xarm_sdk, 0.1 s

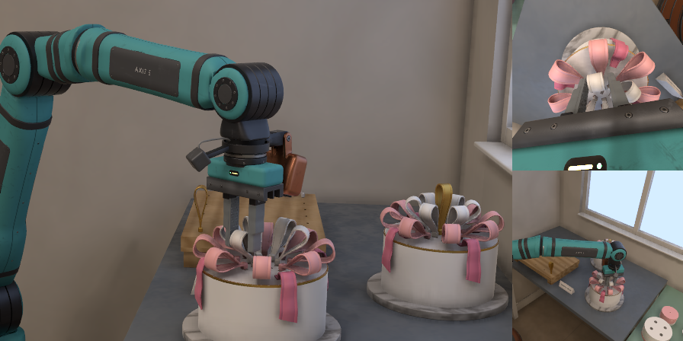R 426 -695 162, 0 0 -100, -53 85 0, 33. Base. Camera 38 -1865 521, 32 93 -20, 95 -32 3
arm.set_servo_cartesian([426.4, -695.5, 162.0, -180.0, -0.2, -148.3])
arm.set_gripper_position(258)
base.move(0.0, 0.0, 0.0)

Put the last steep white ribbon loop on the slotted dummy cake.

arm.set_servo_cartesian([426.6, -695.0, 168.5, -180.1, -0.1, -148.2])
base.move(0.1, 0.0, 0.0)
